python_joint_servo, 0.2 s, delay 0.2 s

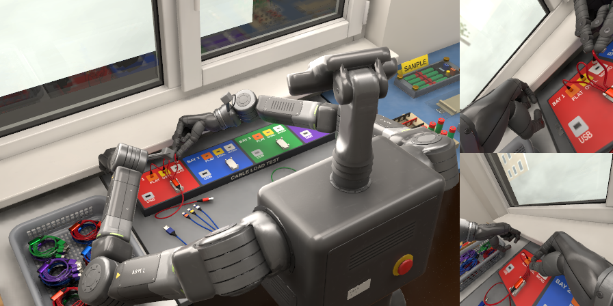R joints 69 18 -74 53 129 -38 -10, 612 41 101, -31 77 -56, 90 42 8, 0, tips 15 38 126, 17 52 126, 6 44 68, -10 41 60, -22 41 55. L joints 47 31 -42 90 23 -65 28, 624 202 66, 18 7 -98, -98 15 -16, 5, tips 18 -32 106, 18 -62 108, 6 -44 74, -10 -40 66, -21 -39 60. Torso joints 244. Base. Camera -482 551 1160, 64 -39 -67, -52 -85 0
right.servo_j([1.202, 0.322, -1.295, 0.934, 2.257, -0.671, -0.180])
right.gripper.move(0.000)
right.move_thumb(0.015, 0.038, 0.126)
right.move_index(0.017, 0.052, 0.126)
right.move_middle(0.006, 0.044, 0.068)
right.move_ring(-0.010, 0.041, 0.060)
right.move_little(-0.022, 0.041, 0.055)
left.servo_j([0.827, 0.541, -0.725, 1.571, 0.406, -1.141, 0.495])
left.gripper.move(0.005)
left.move_thumb(0.018, -0.032, 0.106)
left.move_index(0.018, -0.062, 0.108)
left.move_middle(0.006, -0.044, 0.074)
left.move_ring(-0.010, -0.040, 0.066)
left.move_little(-0.021, -0.039, 0.060)
torso.move(0.244)
base.move(0.000, 0.000, 0.000)

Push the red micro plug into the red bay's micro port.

right.servo_j([1.237, 0.299, -1.318, 0.896, 2.234, -0.723, -0.179])
right.move_thumb(0.016, 0.048, 0.123)
right.move_index(0.018, 0.045, 0.124)
right.move_middle(0.006, 0.044, 0.067)
right.move_ring(-0.011, 0.041, 0.060)
right.move_little(-0.021, 0.041, 0.055)
left.move_index(0.018, -0.061, 0.108)
left.move_little(-0.021, -0.039, 0.059)
